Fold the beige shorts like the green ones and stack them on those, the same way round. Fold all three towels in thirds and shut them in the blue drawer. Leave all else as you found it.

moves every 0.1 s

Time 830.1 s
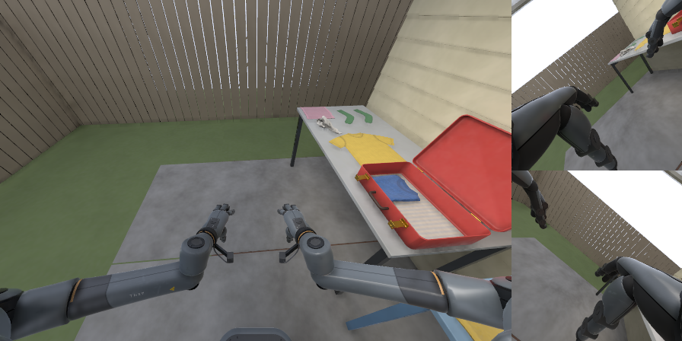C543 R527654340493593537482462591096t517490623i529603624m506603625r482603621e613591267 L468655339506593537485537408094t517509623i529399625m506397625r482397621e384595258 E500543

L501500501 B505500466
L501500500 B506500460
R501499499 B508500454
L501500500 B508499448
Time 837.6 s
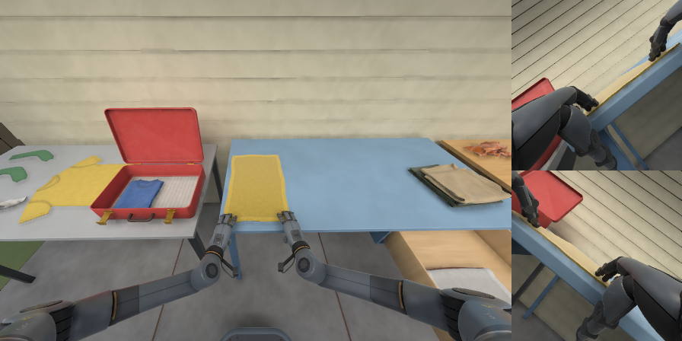C543 R528678350488579560485439577096t517490623i529603624m506604625r482603621e601607264 L469680346509578562489563423095t517509623i529399625m506397625r482397621e398611258 E500543

Ri500498500
Li500497499
L500501501
R500502500m500499500 L500502501499500501500
R500503500 L500504501i500497499
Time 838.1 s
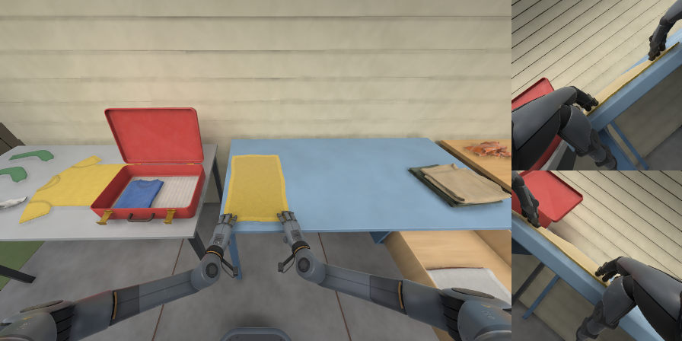C543 R528678351488579560485439577096t517490623i529603624m506604624r482603621e601607265 L469680346509578561488562422096t517509623i529397625m506396624r482397621e398611258 E500543

R500504500i500498501 L500505500m500501500
R500505500i500496501 L500505500
R500504498i499494502 L500504499i500500499m500503500
R500504496i499492502m500497501 L500504497i500501500m500504501
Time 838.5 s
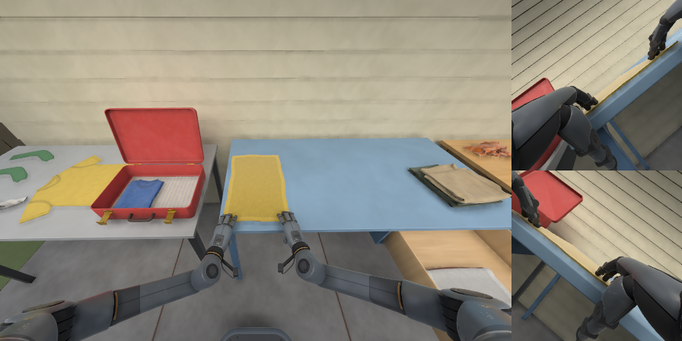C543 R528679350488578561485438577096t517490623i529604624m506605624r482603621e601607265 L469681346509578562488563423096t517509623i529395624m506394624r482397621e398611258 E500543

R500503492i499490503 L500503493i500502500m500505501
R500503488i499488503m500496501 L500503489i500502500
R501503487i499487503m500496501 L500503487i500502500m500506501
R501504487m500496500 L500504487i500502500m500506501
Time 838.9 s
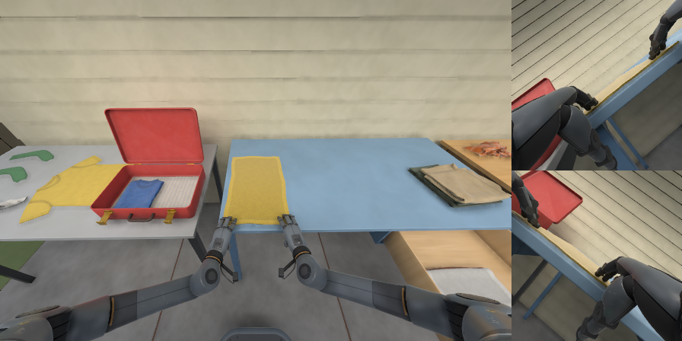C543 R528678346487578561485438577096t517490623i529602625m506604625r482603621e602607263 L469680342509578562489563423096t517509623i529396624m506395624r482396621e397611256 E500543

R500504487i499487502 L500504488m500507501
R500504487i499486503 L500504488i500501500
R500505486i499486503 L500504488i500500499m500507501
R500505486m500498501 L500504487
